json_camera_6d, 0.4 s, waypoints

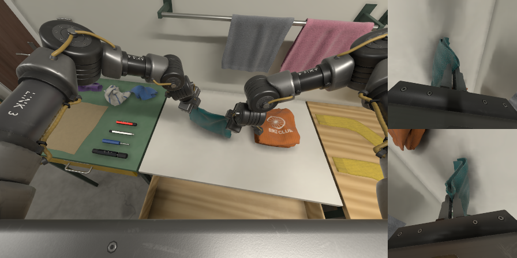R 164 -41 684, -6 2 100, -41 91 -5, 5. L 5 -112 734, 25 16 96, 41 -91 4, 5. Base. Head 0 54. Camera 1557, 0 -58 -81
{"right": {"position": [0.164, -0.041, 0.684], "rotation": [0.912, 0.408, 0.050, -0.406, 0.913, -0.048], "gripper": 0.005}, "left": {"position": [0.005, -0.112, 0.734], "rotation": [-0.879, -0.380, 0.288, 0.408, -0.912, 0.043], "gripper": 0.005}, "base": [0.000, 0.000, 0.000], "head": [-0.001, 0.950]}

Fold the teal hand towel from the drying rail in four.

{"right": {"position": [0.143, 0.010, 0.689], "rotation": [0.914, 0.403, 0.047, -0.402, 0.915, -0.037], "gripper": 0.000}, "left": {"position": [-0.015, -0.061, 0.738], "rotation": [-0.879, -0.376, 0.293, 0.403, -0.915, 0.035], "gripper": 0.000}, "base": [0.000, 0.000, 0.000], "head": [0.000, 0.950]}
